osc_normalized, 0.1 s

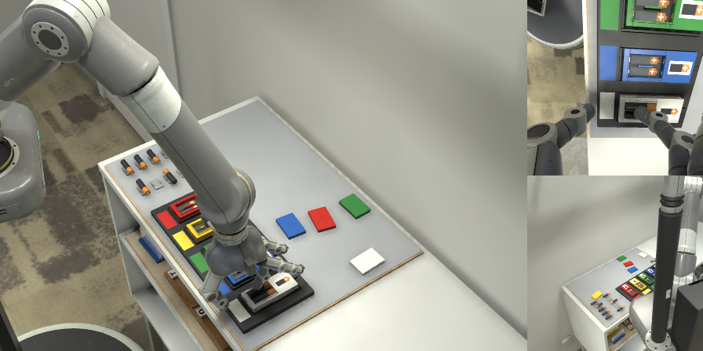R 490 -278 69, 5 1 -100, 96 29 5, 57, tips 0 -42 176, 30 124 157, 0 39 178, -30 121 160. Base. Camera 299 -1163 1248, 19 70 -69, 96 -29 -2

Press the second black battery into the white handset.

[0.001, 0.000, -0.019, 0.000, 0.000, 0.000, 0.25, 0.000, 0.000, 0.000, 0.000, 0.000, 0.000, 0.000, 0.000, 0.000, 0.000, 0.000, 0.000, 0.000, 0.000, 0.000]
